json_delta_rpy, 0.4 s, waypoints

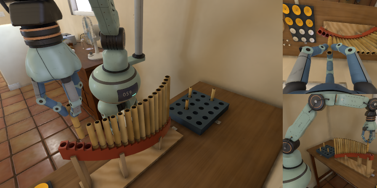R 444 -379 311, -1 0 -100, 37 93 0, 8, tips 0 -13 146, 10 6 145, -10 6 145. Base. Camera 780 -421 520, -69 50 -52, 62 79 -7

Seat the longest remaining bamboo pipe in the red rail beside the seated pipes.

{"arm": {"position": {"x": 4.9, "y": 0.6, "z": -8.5}, "rotation": {"roll": -0.2, "pitch": -0.2, "yaw": 0.0}, "grip": 0.00, "thumb": {"thumb_x": 0.0, "thumb_y": 16.1, "thumb_z": -9.1}, "index": {"index_x": -16.3, "index_y": -12.6, "index_z": -12.0}, "middle": {"middle_x": 16.0, "middle_y": -13.0, "middle_z": -12.0}}, "base": {"forward": 0.0, "left": 0.1, "turn_left": 0.0}}
